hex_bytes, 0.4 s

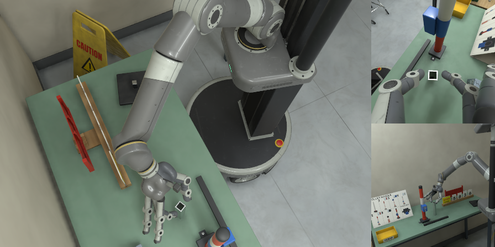R 6 1145 224, 48 79 -39, -62 -1 -78, 41, tips 0 -33 176, 30 123 159, 0 31 178, -30 123 159. Base. Camera 1310, 2 92 40, 100 -2 0

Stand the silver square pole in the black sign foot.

6F07FF946800800800DE580086780180080080080079C7FF800800800800800800
